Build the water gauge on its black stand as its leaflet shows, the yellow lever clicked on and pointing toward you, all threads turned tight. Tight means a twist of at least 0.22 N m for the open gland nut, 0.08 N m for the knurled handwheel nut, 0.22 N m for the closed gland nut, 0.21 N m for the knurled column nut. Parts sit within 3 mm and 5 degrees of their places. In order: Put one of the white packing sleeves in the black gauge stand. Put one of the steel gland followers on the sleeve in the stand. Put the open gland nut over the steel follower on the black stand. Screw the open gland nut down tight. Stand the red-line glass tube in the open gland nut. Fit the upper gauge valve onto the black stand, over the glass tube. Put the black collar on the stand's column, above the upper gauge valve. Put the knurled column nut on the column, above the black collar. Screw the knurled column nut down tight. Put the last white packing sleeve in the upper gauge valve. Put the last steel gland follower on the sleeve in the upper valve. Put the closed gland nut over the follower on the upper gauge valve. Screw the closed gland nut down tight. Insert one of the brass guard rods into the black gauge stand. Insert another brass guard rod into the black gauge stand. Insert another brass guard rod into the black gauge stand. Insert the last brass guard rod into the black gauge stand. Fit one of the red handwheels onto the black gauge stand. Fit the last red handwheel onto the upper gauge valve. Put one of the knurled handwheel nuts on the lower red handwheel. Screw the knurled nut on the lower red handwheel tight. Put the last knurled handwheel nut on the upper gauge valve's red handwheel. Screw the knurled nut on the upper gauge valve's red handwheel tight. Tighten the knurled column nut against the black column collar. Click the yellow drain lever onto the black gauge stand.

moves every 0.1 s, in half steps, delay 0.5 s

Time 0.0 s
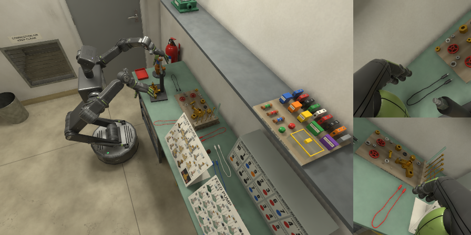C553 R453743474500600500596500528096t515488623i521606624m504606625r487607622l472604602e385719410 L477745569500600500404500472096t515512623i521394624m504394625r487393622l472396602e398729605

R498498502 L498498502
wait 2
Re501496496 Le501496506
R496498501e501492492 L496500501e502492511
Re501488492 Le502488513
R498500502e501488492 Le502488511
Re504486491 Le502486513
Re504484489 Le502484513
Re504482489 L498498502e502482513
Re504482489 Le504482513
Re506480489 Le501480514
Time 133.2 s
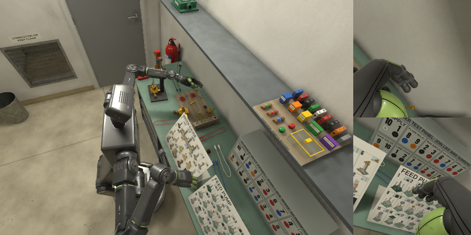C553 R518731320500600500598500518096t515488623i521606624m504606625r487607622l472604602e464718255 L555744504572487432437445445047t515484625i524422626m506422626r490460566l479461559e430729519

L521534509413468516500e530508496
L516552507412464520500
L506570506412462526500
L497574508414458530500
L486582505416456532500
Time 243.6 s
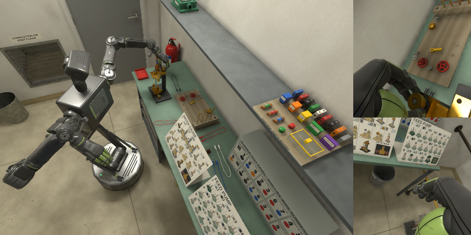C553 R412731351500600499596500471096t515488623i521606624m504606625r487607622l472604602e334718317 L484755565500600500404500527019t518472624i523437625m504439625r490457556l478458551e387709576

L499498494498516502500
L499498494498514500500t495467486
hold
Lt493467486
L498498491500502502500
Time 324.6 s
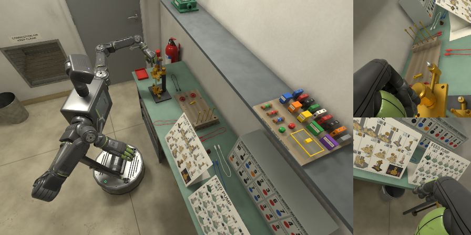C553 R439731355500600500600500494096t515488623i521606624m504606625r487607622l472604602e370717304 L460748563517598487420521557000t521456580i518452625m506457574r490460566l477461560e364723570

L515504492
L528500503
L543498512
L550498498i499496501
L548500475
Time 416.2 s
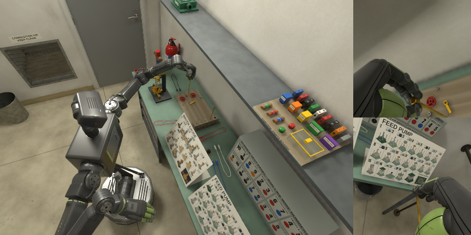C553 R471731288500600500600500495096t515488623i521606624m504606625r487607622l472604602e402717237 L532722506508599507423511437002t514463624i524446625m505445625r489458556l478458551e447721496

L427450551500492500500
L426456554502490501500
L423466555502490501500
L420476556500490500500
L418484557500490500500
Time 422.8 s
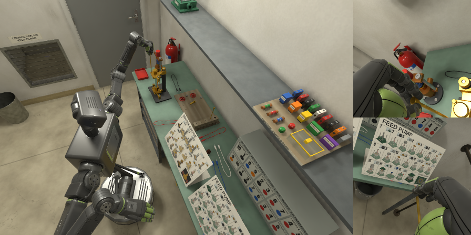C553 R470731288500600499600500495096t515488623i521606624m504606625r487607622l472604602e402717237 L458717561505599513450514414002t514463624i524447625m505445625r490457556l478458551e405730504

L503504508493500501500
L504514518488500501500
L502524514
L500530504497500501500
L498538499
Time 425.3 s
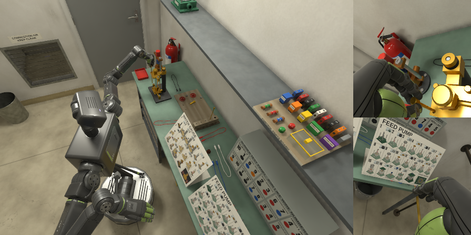C553 R470731288500600499600500495096t515488623i521606624m504606625r487607622l472604602e402717237 L458747564505600507450508414002t514464624i524447625m506445625r490457556l478458551e391738500

L499528497499500497500
L501526498
L501520498498500499500
L499514497
L501506498
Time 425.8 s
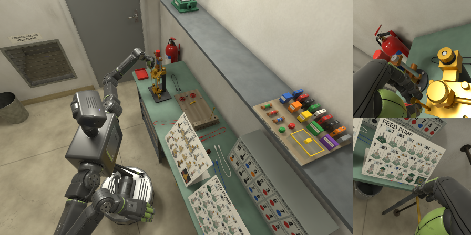C553 R470731288500600499600500495096t515488623i521606624m504606625r487607622l472604602e402717237 L458753564505600506450507414002t514464624i524447625m506445625r490457556l478458551e389741499

L501500498
hold
hold
L499502497
L499506497501500498500
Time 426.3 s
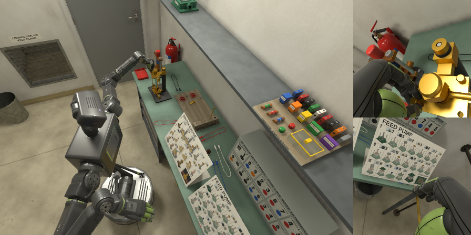C553 R470731288500600499600500495096t515488623i521606624m504606625r487607622l472604602e402717237 L458759564506600505450507414002t514464624i524447625m506445625r490457556l478458551e387742498

L499508497
L499506497
L501502498
hold
L502498496
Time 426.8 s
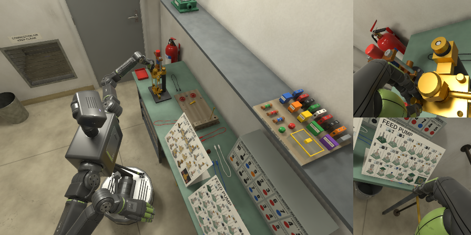C553 R470731288500600499600500495096t515488623i521606624m504606625r487607622l472604602e402717237 L458760564506600505450507414002t514464624i524447625m506445625r490457556l478458551e386742498

hold
hold
L501500498
L501502498
hold
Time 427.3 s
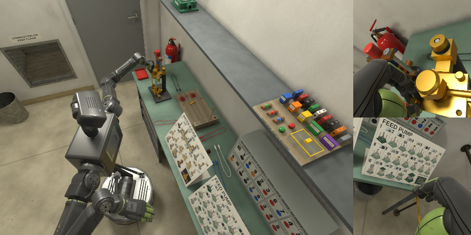C553 R470731288500600499600500495096t515488623i521606624m504606625r487607622l472604602e402717237 L458761564507600505450508414002t514464624i524447625m506445625r490457556l478458551e386743498

Lt504481493
L501498498
hold
Lt503486495i498508497m500507496
Lt501495499i499503499m500502499
Lt500501500i500499500m500499500
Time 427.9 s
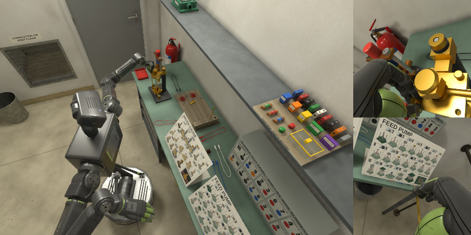C553 R470731288500600499600500495096t515488623i521606624m504606625r487607622l472604602e402717237 L458762564507600505450508414002t514464624i524447625m506445625r490457556l478458551e386743498

Lt499503500i500497500m500497500
Lt500505500i500495500m500495500
hold
Lt500502500i500496500m500496500
Lt500499500i500497500r500500503l500501504
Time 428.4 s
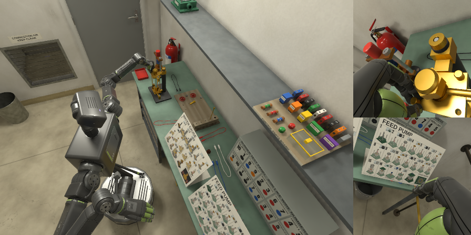C553 R470731288500600499600500495096t515488623i521606624m504606625r487607622l472604602e402717237 L458762564507600505450508414005t514465624i524446625m506445625r490457556l478458551e386743498

Lr500502506l500501503
L501492498t501499500r500501504l501502506
L501484498i500499500r500503504l501501504
L501476498r500501505l500500503
L501470498r500502503l500500502e511496505
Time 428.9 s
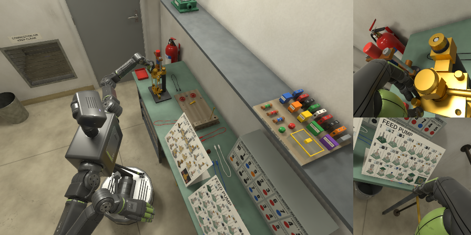C553 R470731288500600499600500495096t515488623i521606624m504606625r487607622l472604602e402717237 L458762564507600505450508414015t514469624i524440625m506439625r490457557l478459552e386743498

L502474496r500500502e512502504
L502482496r500500501e507496504
L501490498l501500501e502496501
hold
hold
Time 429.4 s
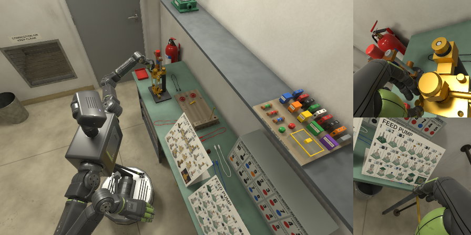C553 R470731288500600499600500495096t515488623i521606624m504606625r487607622l472604602e402717237 L458758564507600505450508414015t515468624i524438625m506438625r490460565l478460558e387742498

hold
hold
L501482498t500503500i500497500m500497500
L501466498
L502450496
L502442496
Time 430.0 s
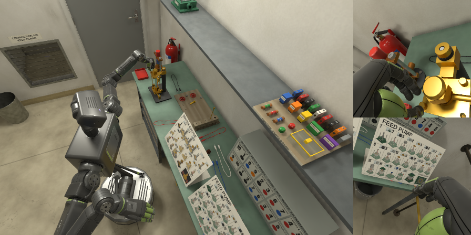C553 R470731288500600499600500495096t515488623i521606624m504606625r487607622l472604602e402717237 L458756564507600505450508414015t515468624i524438625m506438625r490460566l479460559e388742499

L502450496
L501466498
L501482498
hold
hold
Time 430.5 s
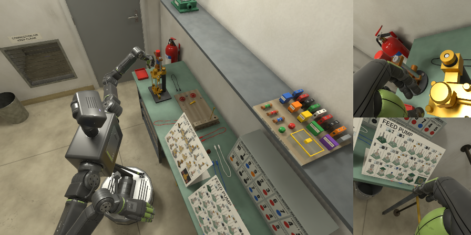C553 R470731288500600499600500495096t515488623i521606624m504606625r487607622l472604602e402717237 L458746564507600505450508414020t515471624i524435625m506436625r490460566l479460559e391739500

hold
B502501505
B509503518
B517506536
B524510551
B527511558
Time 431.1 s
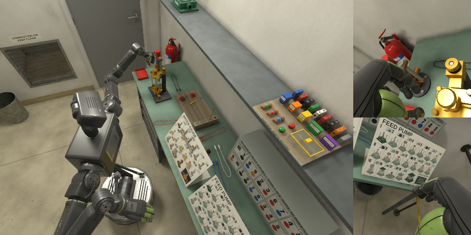C553 R470731288500600499600500495096t515488623i521606624m504606625r487607622l472604602e402717237 L458742564507600505450508414020t515471624i524435625m506436625r490460566l479460559e393737501

B527511557
B523509549
B515507534
B506503516
hold
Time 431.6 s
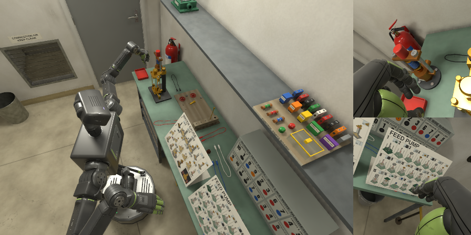C553 R488731300500600500600500507096t515488623i521606624m504606625r487607622l472604602e431717242 L442741572506600506461508408020t515471624i524435625m506436625r490460566l479460559e384737502

hold
hold
hold
hold
hold
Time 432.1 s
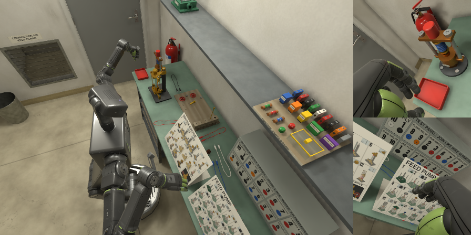C553 R506731317500600499598500520096t515488623i521606624m504606625r487607622l472604602e452718249 L425742581505600506473507404020t515471624i524435625m506436625r490460566l479460559e376737502

hold
hold
hold
L522496484502504501500
L548496470500510503500
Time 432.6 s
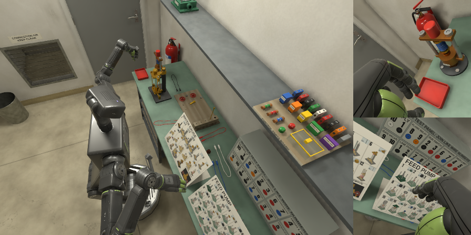C553 R505731316500600500598500520096t515488623i521606624m504606625r487607622l472604602e452717249 L424742580505600507473508404020t515471624i524435625m506436625r490460566l479460559e377737502

L571496455502516504500
L585498444502520504500
L591498438500522503500
L589496440500520503500
L590496443503520503500
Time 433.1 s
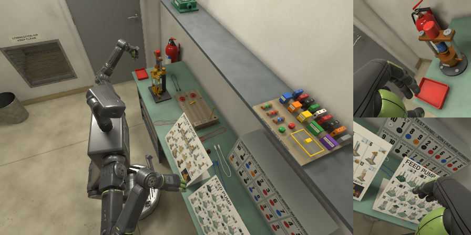C553 R505731316500600500598500520096t515488623i521606624m504606625r487607622l472604602e452717249 L427742578505600507471508405020t515471624i524435625m506436625r490460566l479460559e377737503

L590498443503522503500e534492516
L591498441502522504500
L591496441502522504500
L588498441502520501500
L588498441502520501500
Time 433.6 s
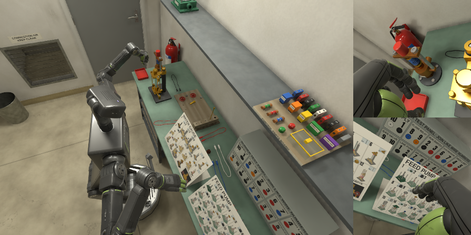C553 R505731316500600500598500520096t515488623i521606624m504606625r487607622l472604602e452717249 L450742563502600508454508412020t515471624i524435625m506436625r490460566l479460559e381734505

L588498441503522503500
L591496441503522503500
L588498441503520503500
L588498441504520501500
L588498441503522500500
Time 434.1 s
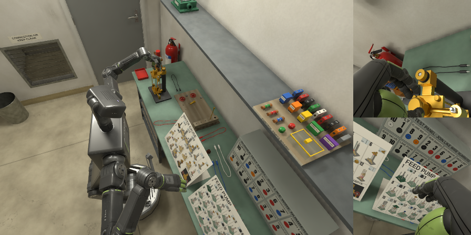C553 R505731316500600500598500520096t515488623i521606624m504606625r487607622l472604602e452717249 L475742547501600510437508423020t515471624i524435625m506436625r490460566l479460559e393728510

L588496441502522501500
L588498441503520503500
L588498441504520501500e575472493
L588498441504522501500
L585494442503522500500
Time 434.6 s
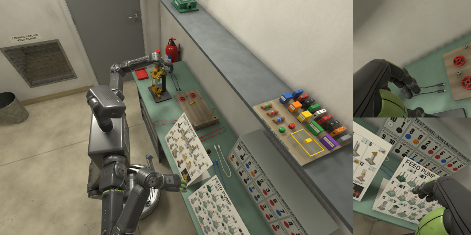C553 R505731316500600500598500520096t515488623i521606624m504606625r487607622l472604602e452717249 L500742531501599513422508438020t515471624i524435625m506436625r490460566l479460559e410722513

L585496442503520500500
L585498442506520500500
L585498442506522500500
L585498442503522500500
L587498443503520500500
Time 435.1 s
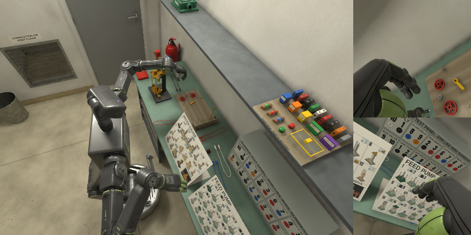C553 R505731316500600500598500520096t515488623i521606624m504606625r487607622l472604602e452717249 L524742515501599515411508455020t515471624i524435625m506436625r490460566l479460559e431715511

L587502443506520500500e578490453
L584512443504520498500e572492451
L580524445504520498500
L577538448504520498500
L575548451504518498500
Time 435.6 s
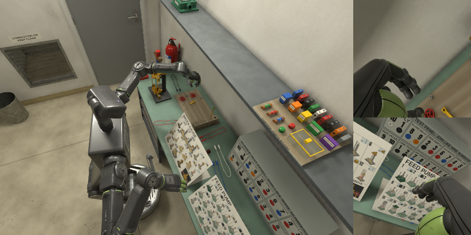C553 R506731315500600500598500520096t515488623i521606624m504606625r487607622l472604602e452717249 L549742499503598518404508474020t515471624i524435625m506436625r490460566l479460559e453712502

L568560456504518498500
L562562459504516498500
L548552470501512498500
L531536479501508498500
L512518492
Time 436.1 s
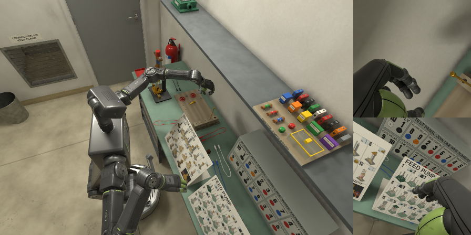C553 R506731315500600500598500520096t515488623i521606624m504606625r487607622l472604602e452717249 L572749484506598521401508493020t515471624i524435625m506436625r490460566l479460559e472714487

hold
hold
hold
hold
L497498500
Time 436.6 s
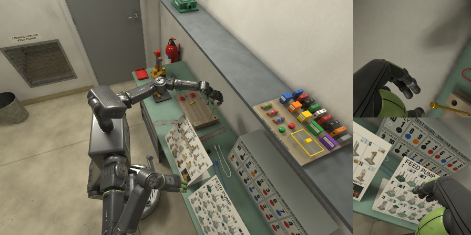C553 R506731315500600500598500520096t515488623i521606624m504606625r487607622l472604602e452717249 L586763474509597522400508504020t515471624i524435625m506435625r490460566l479460559e482721476

L496498502
L495498503
hold
hold
hold
L494510500
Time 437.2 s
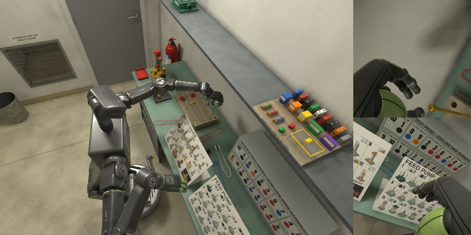C553 R506731315500600500598500520096t515488623i521606624m504606625r487607622l472604602e452717249 L586763474510597522400509504020t515471624i524435625m506436625r490460566l479460559e482721476

L494522500
L495536503
L495542503
L495538503
L496524502e503508500
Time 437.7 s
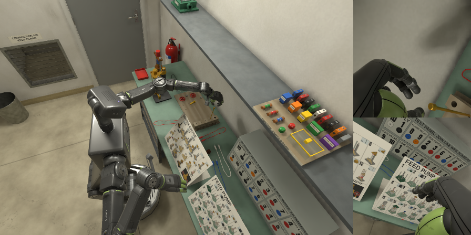C553 R506731315500600500598500520096t515488623i521606624m504606625r487607622l472604602e452717249 L586763475510597522400509504020t515471624i524435625m506436625r490460566l479460559e482721477

L497510500e503500497
hold
hold
hold
Lt500494500i500505500m500505500
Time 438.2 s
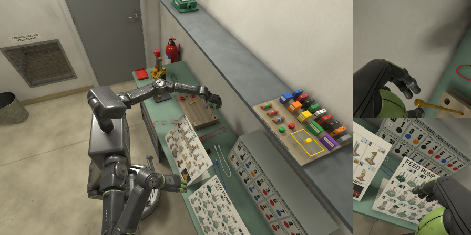C553 R506731315500600500598500520096t515488623i521606624m504606625r487607622l472604602e452717249 L585773475509597522400509504020t515471624i524435625m506436625r490460566l479460559e481726478

hold
Li500505500
Lt500495500i500505500m500505500
Lt500496500i500505500m500505500
Lt500499500i500506500m500502500
Lt500501500i500506500m500499500
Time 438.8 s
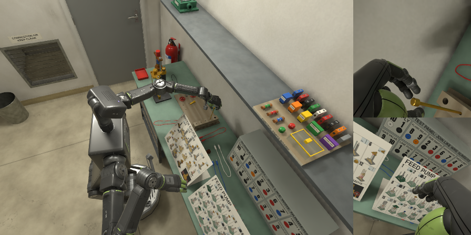C553 R506731315500600500598500520096t515488623i521606624m504606625r487607622l472604602e452717249 L585774475510597522400509504016t515469624i524437626m506438625r490460566l479460559e481725477

Lt500497499i500503500m500502499
Lt501489497i499503499m499506498r500500499l500500499
Lt502483494i498504497m499509496r500500497l500500497
L496496502t502483494i498505497
L496490502t501485495i498506497m500509496r500500497
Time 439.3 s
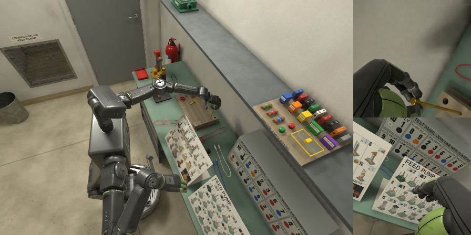C553 R506731315500600500598500520096t515488623i521606624m504606625r487607622l472604602e452717249 L585774475510597522400509504007t515465625i524445626m507442626r490460566l479460559e481725477

L499478502r500500497l501499498
L497468500l501499498
L497458500r500500497l501499498
L497448500r500499497l500500498
L497444500t500484495m499510496l500500498
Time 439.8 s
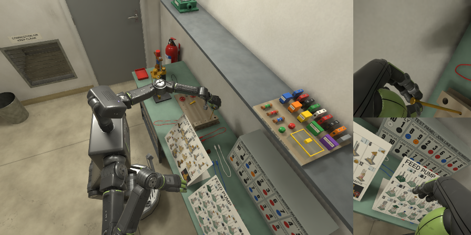C553 R506731315500600500598500520096t515488623i521606624m504606625r487607622l472604602e452717249 L585774475509597522400509504003t516462624i524446625m506442626r490460563l479460557e481725478

L497444500t501482493i498507497m499511495r500499497l500500498
L496458502t501480492i498508496m499512494l500499498
Li498508497r500499498
L497496500t501481493l500499499
Lr500498499
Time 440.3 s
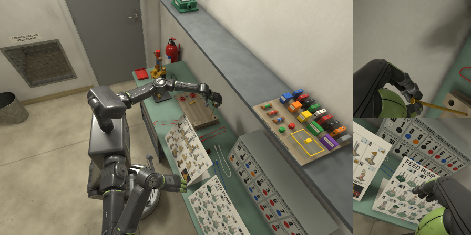C553 R506731315500600500598500520096t515488623i521606624m504606625r487607622l472604602e452717249 L585764475510597522400509504003t516462624i524446625m506442626r490460559l479459554e481720477

hold
L485494505
L463486515
L439476527e453486560
L418470537e434480573
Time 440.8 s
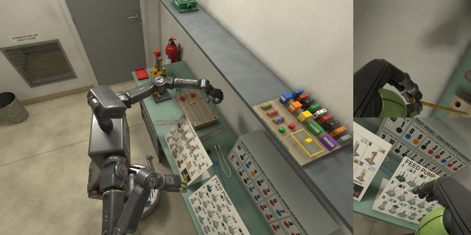C553 R506731315500600500598500520096t515488623i521606624m504606625r487607622l472604602e452717249 L585757475509597522400509504002t516462624i523447625m506442626r490459556l478458551e481718476

L406464541t500481492m500513494e423484573
L404464541497502500500e421488566
L406464541
L406466541499500502500
L406464538
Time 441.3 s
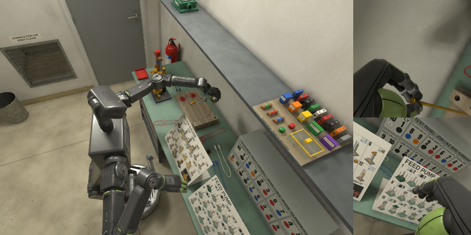C553 R506731315500600500598500520096t515488623i521606624m504606625r487607622l472604602e452717249 L577754479510597523401509504002t516462624i523447625m506442626r490457556l478458551e471715489

L403464538
L405462539499500502500
L405464539
L405462539
L405464539499500502500
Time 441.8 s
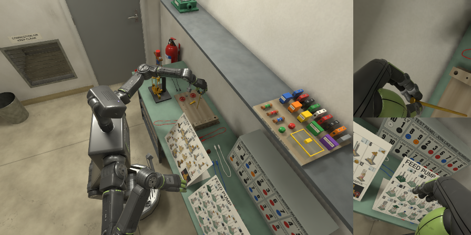C553 R505731315500600500598500520096t515488623i521606624m504606625r487607622l472604602e452717249 L551745490511597522401510505002t515462624i523447625m507442626r490457556l478458551e448714505

L406462538
L406462538
L406464538499502502500
L406464538t500481492i499506497
L406462538499500502500
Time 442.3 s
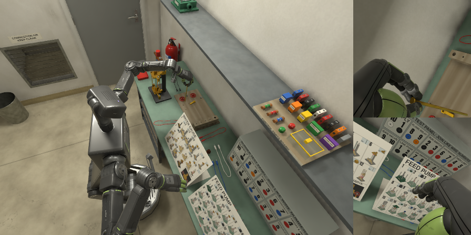C553 R505731316500600500598500520096t515488623i521606624m504606625r487607622l472604602e452717249 L525735501510597522401510505002t515462624i523447625m507442626r490457556l478458551e425717512

L406464538
L406464538
L408464539
L408464539499500502500
L409464538e475518492
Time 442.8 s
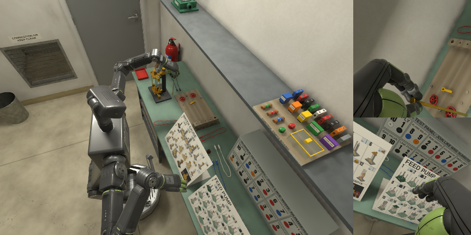C553 R505731316500600500598500520096t515488623i521606624m504606625r487607622l472604602e452717249 L500726512510597521401509505002t515462624i524447625m507442626r490457556l478458551e406722513

L422466547e487512497
L449470562500500500500t500481493i498505499m499514493e503498500
L482478564e516486503
L512490550e523484504
L522498530e520486507
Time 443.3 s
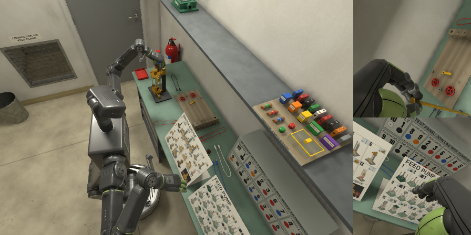C553 R505731316500600500598500520096t515488623i521606624m504606625r487607622l472604602e451717249 L474717523510597521401509505002t515462624i524447624m507442626r490457556l478458551e395727510

L515498510
hold
hold
hold
hold
